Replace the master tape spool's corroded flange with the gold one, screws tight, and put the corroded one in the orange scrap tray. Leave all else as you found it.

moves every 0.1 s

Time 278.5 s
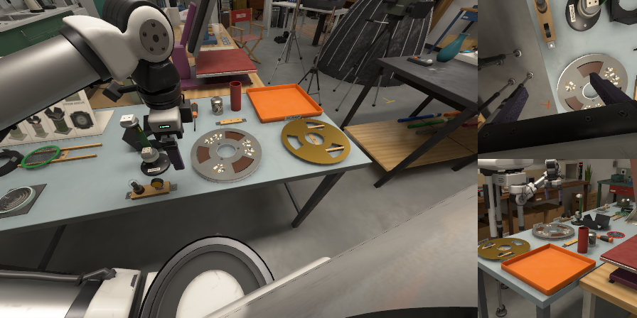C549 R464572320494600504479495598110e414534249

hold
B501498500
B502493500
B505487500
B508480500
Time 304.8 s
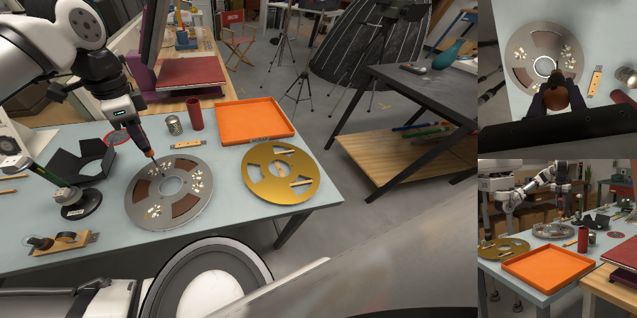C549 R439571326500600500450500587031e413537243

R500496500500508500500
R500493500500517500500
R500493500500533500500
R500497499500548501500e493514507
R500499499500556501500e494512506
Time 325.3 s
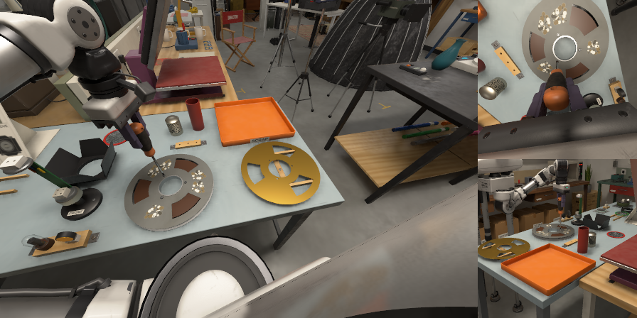C549 R438571326499600500494500400031e413536243

R501502500501441499500e497505500
R501502500501441499500e498504500
R501502500501441499500e500502500
R501502501501441499500e500501499
R501502501501441499500e500500499
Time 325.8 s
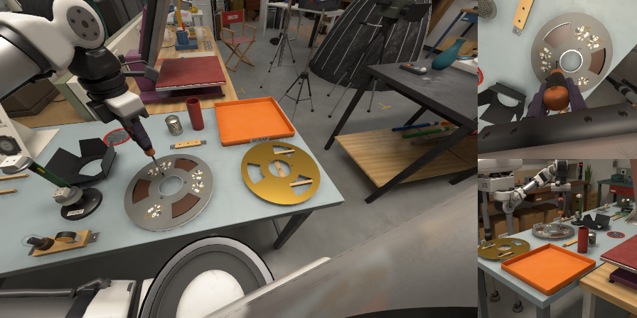C549 R439571325499600499588500452031e413537243

R501502501501441499500e499501499
R501502501501441500500e498504500
R501502501501442500500e500500499
R501502501501442500500e501499498
R500502501501441500500e499502499
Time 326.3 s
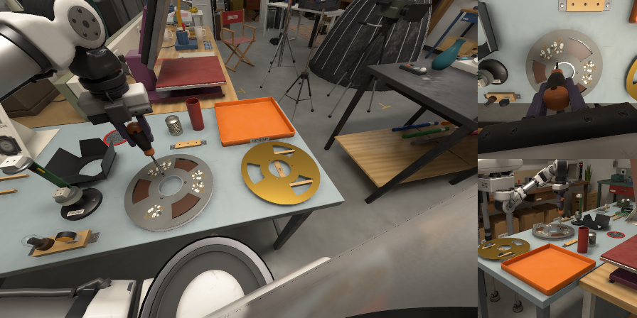C549 R439571325500600499591501541031e413536243

R500502502501441500500e498504501
R500502502501441500500e499502500
R500501501501441500500e500501500
R500501501501441500500e500500499
R500501502501441500500e501498499
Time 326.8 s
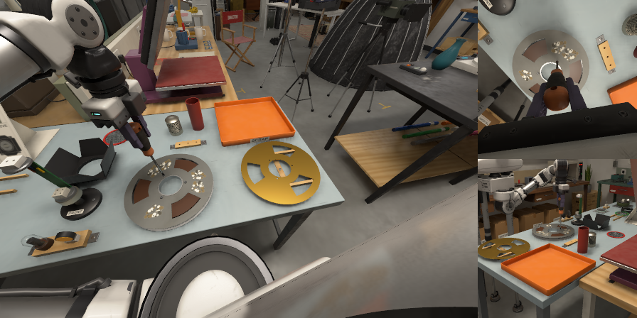C549 R439571325501600500501500600031e413537243

R500501501500445500500e500499500
R500501501500464500500
Re499502501
hold
hold
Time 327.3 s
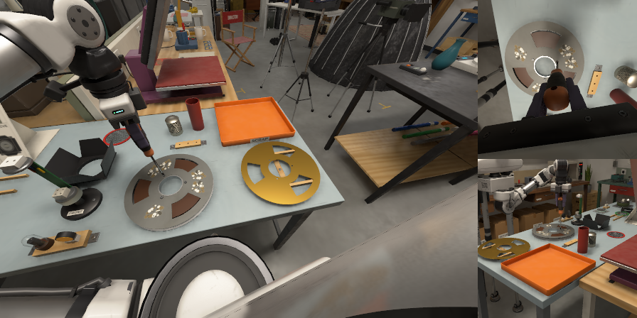C549 R439571326500600500450500587031e413537243

R500496500500507500500
R500492500500516501500
R500493500500533501500
R500497499500548500500
R499500499500557500500e493515507
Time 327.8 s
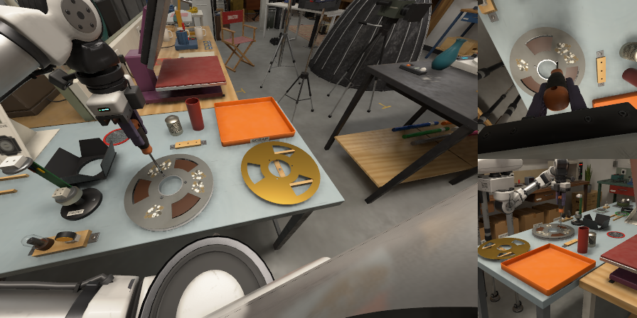C549 R439569326500600500491500600031e411541246

R500500500500558500500e499502501
R500499499500558501500e502495497
R500500499500558500500e501498498
R499500499500558500500e500500499
R499500500500558500500e500501500
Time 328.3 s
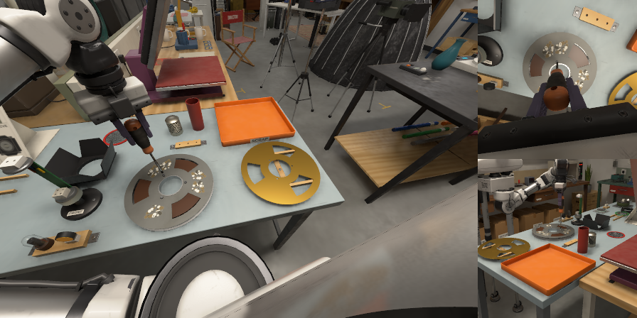C549 R439569325500600500581500559031e411542246

R499499500500558501500e500501501
R499500500500558501500e500500500
R500500500500558500500e501497498
R500500500500558500500e499501500
R499500500500558501500e499502502
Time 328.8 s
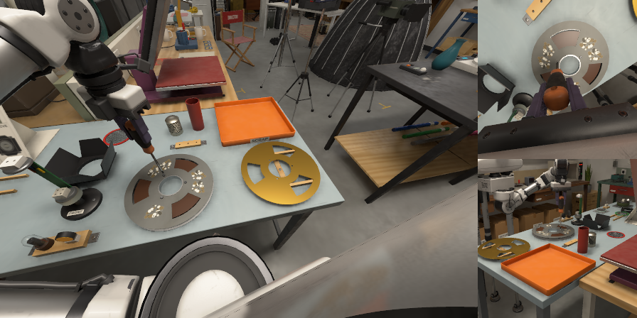C549 R439569325500600500596500472031e410542246

R499500500500559501500e500500499
R500500500499559500500e502496499
R500499501499558500500e500501502
R500499501500558500500e500501502
R500500501500558500500e500499499
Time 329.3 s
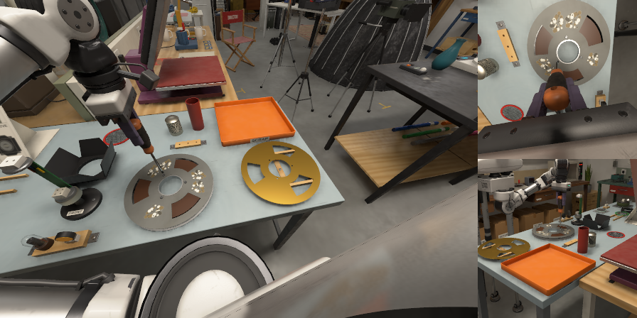C549 R438569326500600500525500403031e410542246

R500500500500558501500e499501501
R500500501500558501500e499501501
R500501501500558500500e501499500
R500500500500558500500e501498499
R501500500500558501500e500500500
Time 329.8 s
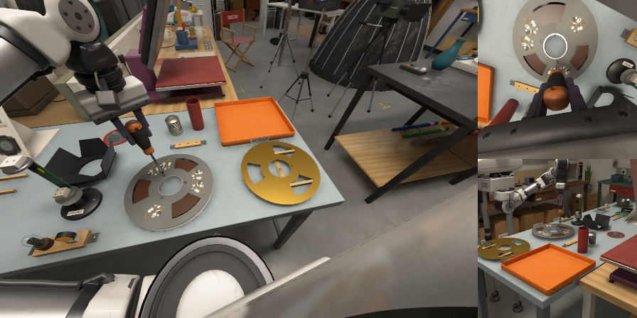C549 R439569326500600500423500436031e410542246

R501501500500554501500e497507505
R500505500500529500500
R499508500500499500500
R500506500500470500500
R500503500500452500500
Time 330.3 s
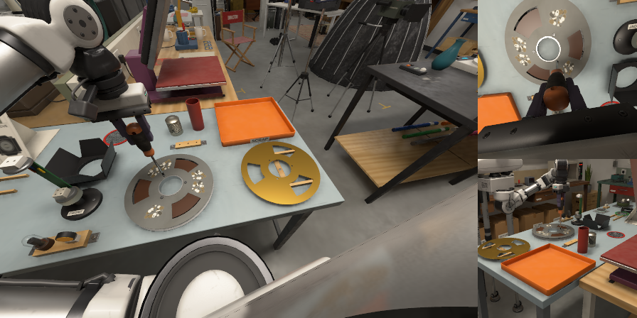C549 R439571326500600501408500461031e410543246

R500502500500443499500
R500502500500441499500e507487493
R500502500500441499500e502496497
R500502500500442499500e499501500
R500502500500442499500e498504501
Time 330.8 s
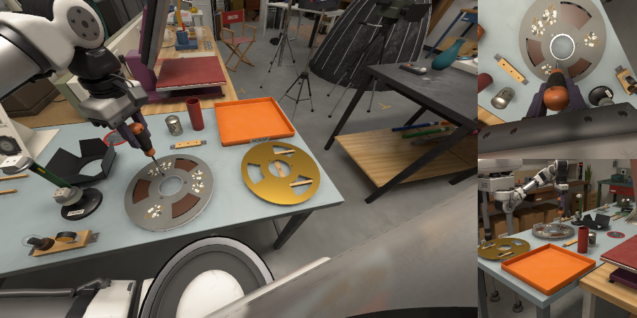C549 R438571326499600500474500403031e413536243

R501502499501442499500e497507501
R501502500501441499500e500500498
R501502500501441499500e500499498
R501502500501441499500e499502500
R501502501501442499500e499503500
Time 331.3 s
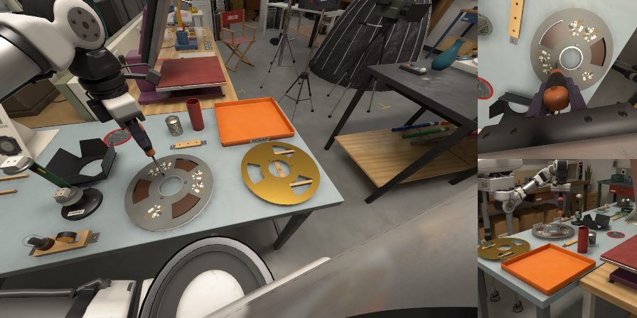C549 R438571325499600499577500436031e413537243

R501502501501442499500e499503500
R501502501501442499500e500501499
R501502501501441500500e500500498
R501502501501441500500e500500499
R501502501501441500500e498504500
